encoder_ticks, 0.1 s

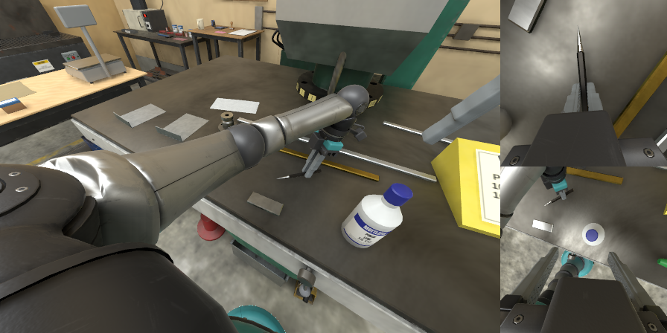R joints 111 46 -74 113 -68 97 -121, 352 -96 315, 16 21 -96, 25 -95 -17, 80. L joints 64 8 -52 58 48 -113 169, 483 85 38, -15 15 -98, 74 67 -1, 11. Torso joints 345. Camera 78 42 445, 58 37 -72, 53 -85 0
3310,2577,1207,3332,1270,3157,666,80,2777,2135,1458,2707,2590,757,3966,11,345

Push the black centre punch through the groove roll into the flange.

3311,2577,1207,3332,1270,3157,666,80,2777,2233,1506,2841,2642,755,3971,0,345
